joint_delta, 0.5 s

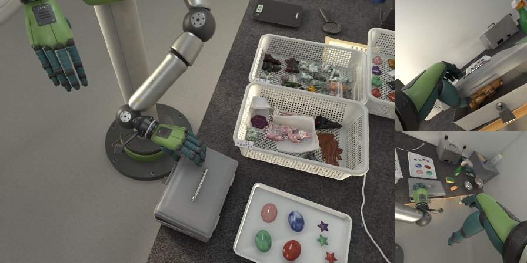R joints 97 49 -79 124 69 -88 69, 486 -140 427, 0 0 -100, 100 10 0, 96, tips 15 -12 123, 21 106 124, 4 106 125, -13 107 122, -28 104 102. L joints 60 -1 -104 57 2 -103 121, 636 68 106, 45 45 -77, -55 -54 -63, 61, tips 15 -8 124, 21 -84 125, 4 -84 125, -12 -85 122, -27 -86 109. Camera 1034 -49 896, -52 18 -84, 34 94 0

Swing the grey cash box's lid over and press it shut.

L438466554454403491479497t500497500i500500500m500500500r500501500l500501500
